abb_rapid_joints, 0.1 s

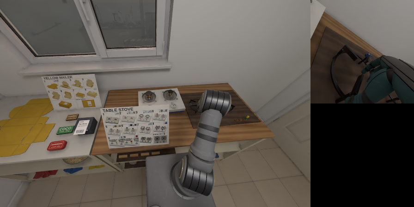R joints 24 43 -7 101 7 -8 0, 534 -266 75, 11 -8 -99, 81 -56 14, 40, tips 13 3 105, 13 76 105, 5 37 62. Torso joints 585. Base. Head -6 49. Camera 18 150 755, 66 -7 -75, -10 -100 0
MoveAbsJ [23.7,42.6,-6.7,101.3,7.3,-8.4,0.3], vmax, fine, tool0;
g_MoveTo 40.3;
Set_thumb [13.3,3.4,104.7];
Set_index [12.9,75.9,105.1];
Set_middle [5.1,36.6,62.3];
Set_torso [584.9];
Set_base [0.0,0.0,0.0];
Set_head [-5.7,48.8];

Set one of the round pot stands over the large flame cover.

MoveAbsJ [23.8,42.6,-6.6,101.4,7.2,-8.6,0.3], vmax, fine, tool0;
g_MoveTo 40.0;
Set_thumb [13.3,4.3,104.7];
Set_index [12.9,73.9,105.0];
Set_middle [5.2,36.3,62.8];
Set_base [0.0,-0.2,0.0];
